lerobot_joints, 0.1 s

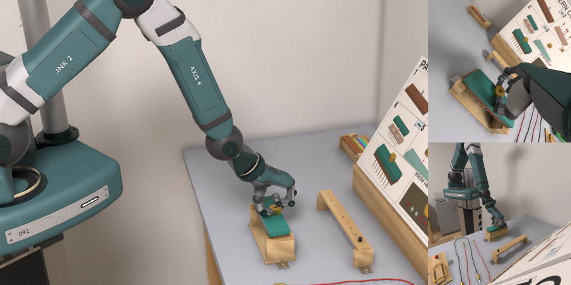R joints -66 44 117 -17 0, 263 488 74, 0 0 -100, 41 91 0, 8, tips 10 31 108, 25 63 109, 6 45 69. Torso joints 751. Base. Camera 1064 -379 837, -67 59 -44, 68 73 -6
{"j1.pos": -65.8, "j2.pos": 43.7, "j3.pos": 116.8, "j4.pos": -17.4, "j5.pos": -0.2, "grip.pos": 8, "thumb_x.pos": 10.3, "thumb_y.pos": 31.2, "thumb_z.pos": 108.0, "index_x.pos": 24.7, "index_y.pos": 63.3, "index_z.pos": 109.1, "middle_x.pos": 6.4, "middle_y.pos": 44.7, "middle_z.pos": 69.0, "t1.pos": 750.9, "forward.pos": 0.0, "left.pos": 0.0, "turn_left.pos": 0.0}

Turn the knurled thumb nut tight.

{"j1.pos": -65.8, "j2.pos": 43.9, "j3.pos": 116.5, "j4.pos": -17.3, "j5.pos": -0.2, "grip.pos": 0, "thumb_x.pos": 18.5, "thumb_y.pos": 39.7, "thumb_z.pos": 102.9, "index_x.pos": 20.5, "index_y.pos": 53.6, "index_z.pos": 103.9, "middle_x.pos": 6.5, "middle_y.pos": 44.7, "middle_z.pos": 68.3, "t1.pos": 750.7, "forward.pos": -0.2, "left.pos": 0.0, "turn_left.pos": 0.0}
